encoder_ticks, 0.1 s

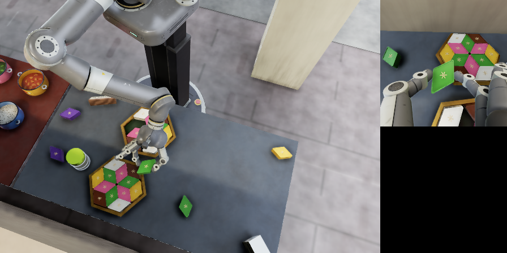R joints 0 87 51 122 57 -92 65, 465 362 915, 64 19 -74, 28 -96 0, 45, tips 0 -36 176, 30 114 166, 0 33 178, -30 116 164. Torso joints 970. Camera 628 681 2034, -33 -23 -92, -60 80 2
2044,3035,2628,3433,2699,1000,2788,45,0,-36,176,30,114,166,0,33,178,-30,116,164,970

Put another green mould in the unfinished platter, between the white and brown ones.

2097,3012,2583,3510,2579,1062,2737,30,0,-34,175,30,119,161,0,29,178,-30,116,164,970
